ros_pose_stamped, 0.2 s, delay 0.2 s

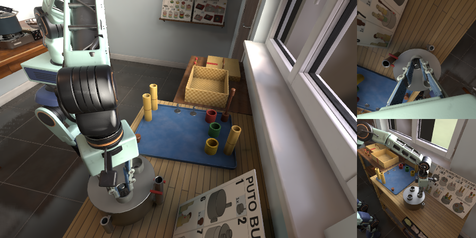R 472 -451 163, 1 0 -100, -70 -71 0, 25. Base. Camera 634 -642 586, -12 75 -66, 98 20 6
pose: {position: {x: 0.4725, y: -0.4513, z: 0.1633}, orientation: {x: -0.924, y: 0.381, z: -0.004, w: 0.001}}
gripper: {position: 0.0249}
base: {forward: 0.0000, left: 0.0000, turn_left: 0.000}

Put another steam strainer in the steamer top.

pose: {position: {x: 0.4724, y: -0.4483, z: 0.1768}, orientation: {x: -0.924, y: 0.381, z: -0.004, w: 0.001}}
gripper: {position: 0.0257}
